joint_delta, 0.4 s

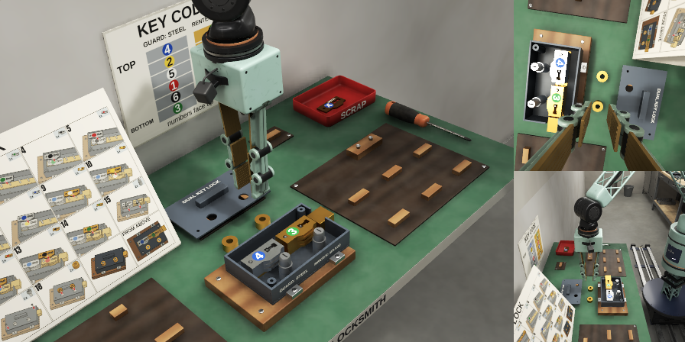R joints -5 46 84 0 51 -54, 906 77 113, -2 0 -100, 86 -51 -2, 32. Torso joints 89. Base. Camera 619 887 750, 26 -77 -59, -96 -26 -8

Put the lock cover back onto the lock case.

R528569366496554475500 B500500500
